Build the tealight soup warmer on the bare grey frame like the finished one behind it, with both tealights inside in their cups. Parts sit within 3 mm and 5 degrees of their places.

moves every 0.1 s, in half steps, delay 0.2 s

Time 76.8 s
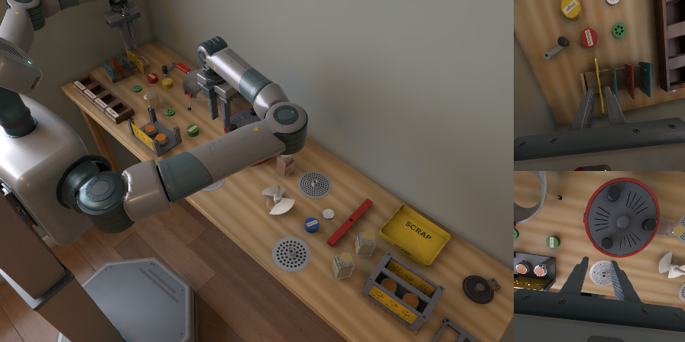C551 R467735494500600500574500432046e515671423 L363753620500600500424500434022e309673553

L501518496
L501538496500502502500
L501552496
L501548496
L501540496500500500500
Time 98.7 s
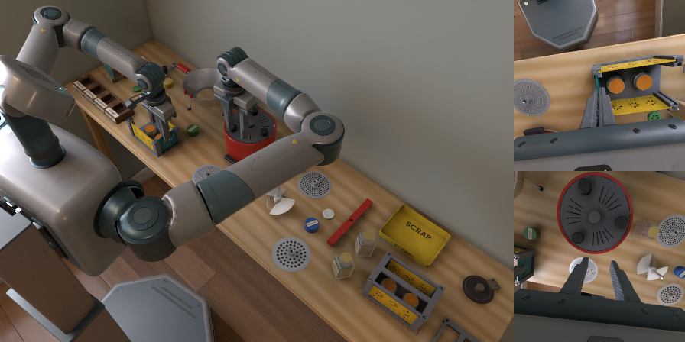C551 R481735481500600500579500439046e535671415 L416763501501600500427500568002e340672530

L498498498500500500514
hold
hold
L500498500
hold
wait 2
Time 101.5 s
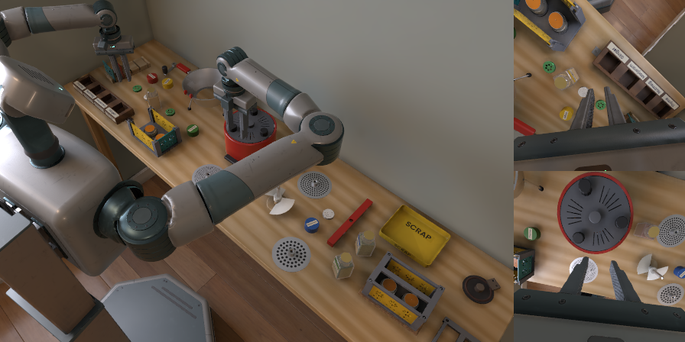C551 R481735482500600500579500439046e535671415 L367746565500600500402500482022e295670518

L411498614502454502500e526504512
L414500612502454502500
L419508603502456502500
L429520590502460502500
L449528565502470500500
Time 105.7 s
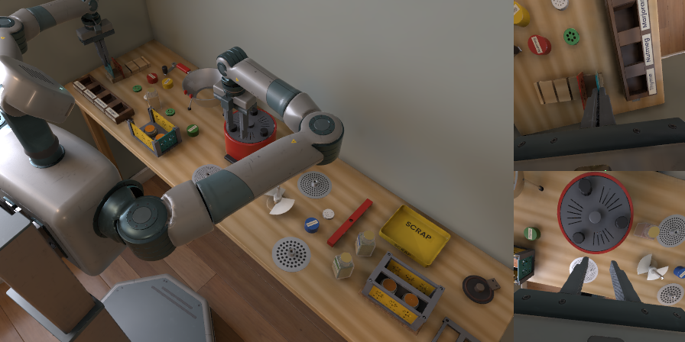C551 R481735482500600500579500439046e535671415 L340754600500600500424500435002e304675523

L525400459500526502500e487456490
L540428437500538500500e474472486
L549458421500544500500e466484483
L556478412500548500500e468490483
L559490408498548500500e476492486
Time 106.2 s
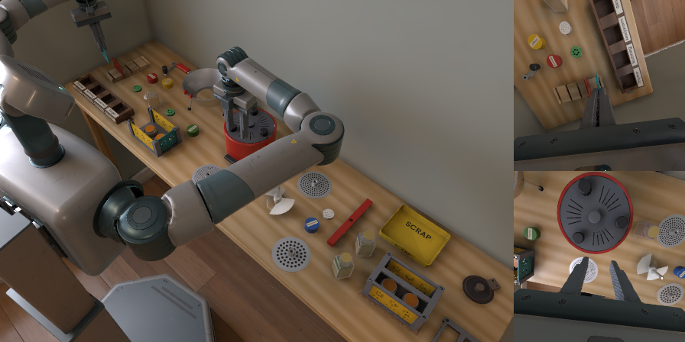C551 R481735482500600500579500439046e535671415 L346736592500600500413500450002e299666520

L561496406498548500500
L561496406498548500500
L561498406498548500500
L561498406498548500500
L561498406498548498500
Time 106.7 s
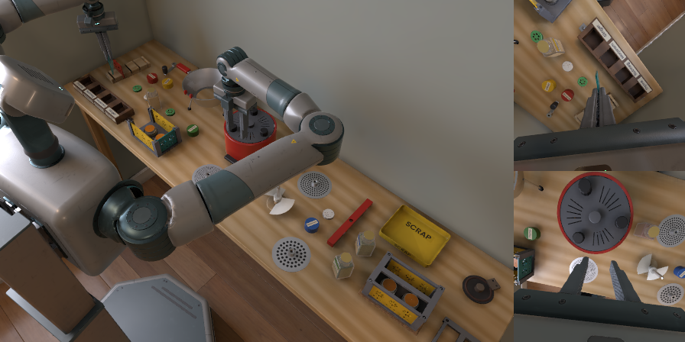C551 R481735482500600500579500439046e535671415 L358735574499600501402499482002e294665517

L560498404498548498500
L559498406498548500500e510492504
L561498406498548500500
L561498406500548500500
L561496406500548500500
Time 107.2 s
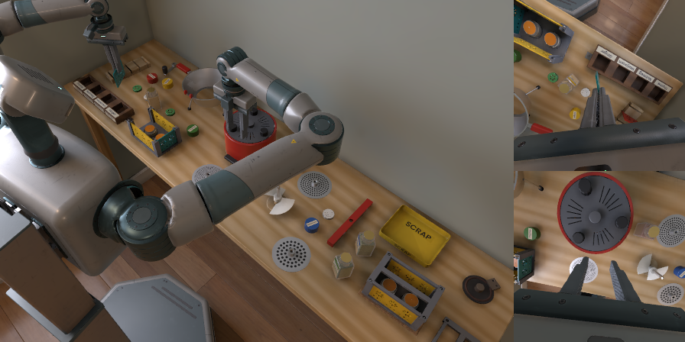C551 R481735482500600500579500439046e535671415 L370735555500600500401499517002e294665517

L561496406500548500500
L559500406498548500500e536490516
L559504408498548500500e538488516
L553514417498544500500
L546524428498540498500
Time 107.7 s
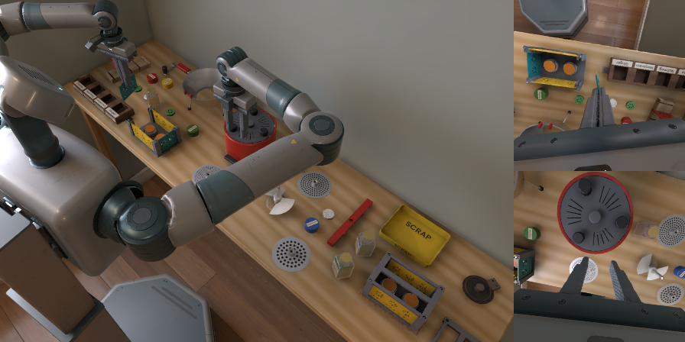C551 R481735482500600500579500439046e535671415 L383735536500600501413499550002e299663519

L532530450498530498500
L517528468500522498500
L508518485500512500500
L503508492500506500500
hold
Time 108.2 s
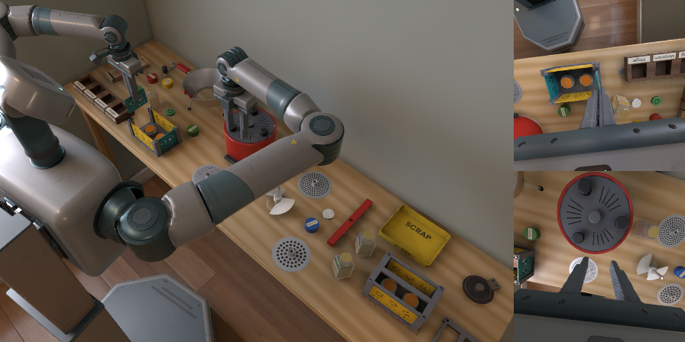C551 R481735482500600500579500439046e535672415 L389740526500600500426500567002e304664522

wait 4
L498498498
hold
hold
L500498498
hold
hold
L500512498
L501526496500500502500
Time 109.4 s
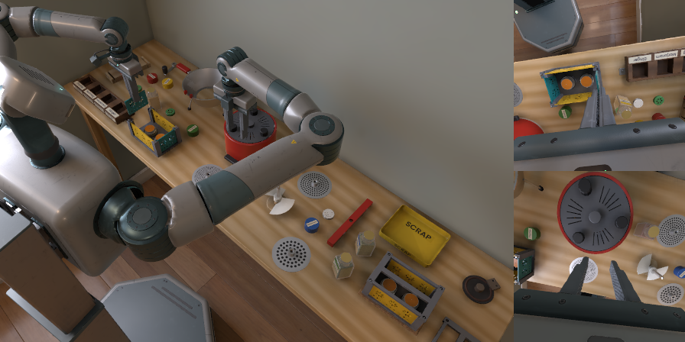C551 R481735482500600500579500439046e535672415 L389741526500600500426500568002e304665522

L501534496
L501530496
L501528496
L501530496
L500544498e509514505
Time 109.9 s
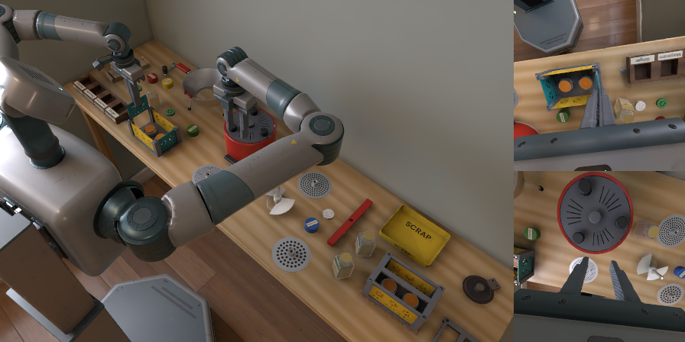C551 R481735482500600500579500439046e535672415 L389747526499600500426500568002e305667522

L500558498
L500564498
L500560498
L500546498
L500532498
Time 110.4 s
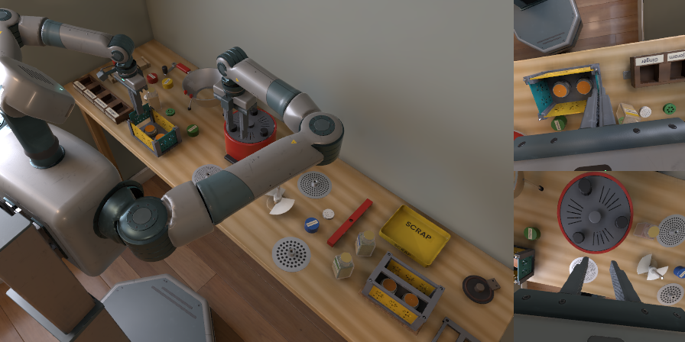C551 R481735482500600500579500439046e535671415 L389758526499600500426500568002e307672523

L501516496
hold
L500500498
hold
hold
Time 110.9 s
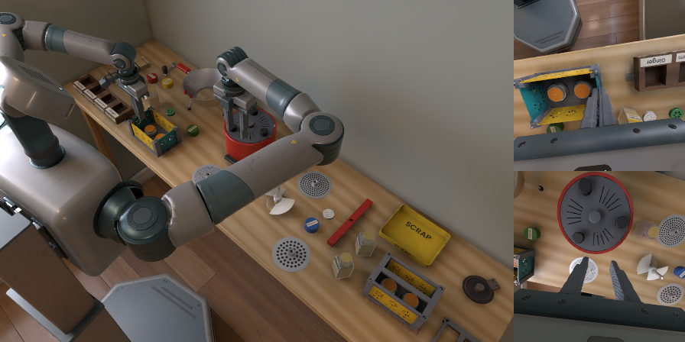C551 R481735482500600500579500439046e535671415 L389763526500600500426500568002e307674524

L500498498500500500514
hold
hold
hold
hold
hold
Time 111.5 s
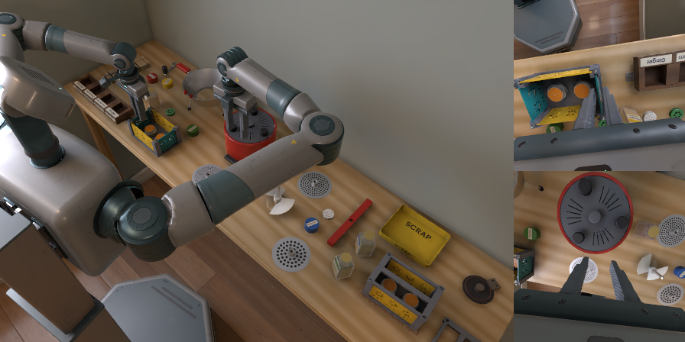C551 R481735482500600500579500439046e535671415 L389763526500600500426500568016e307674524

hold
hold
R515500482500508500490 L499478496
R530500464500518500500 L498456498
R554502440500532500500 L489424504
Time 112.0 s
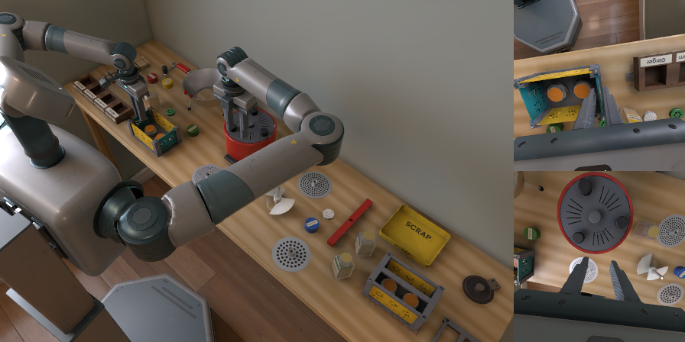C551 R482735481500600500579500439045e535672415 L389762526500600500426500568016e307674524

R569504420500542500500 L474406512
R579504409500548500500 L444414532e442468473
R582504405500550500500 L418438548e423482464
R581504407500552500500 L397464561500500500500e413500458
R581506407500552500500 L388480568e414512456
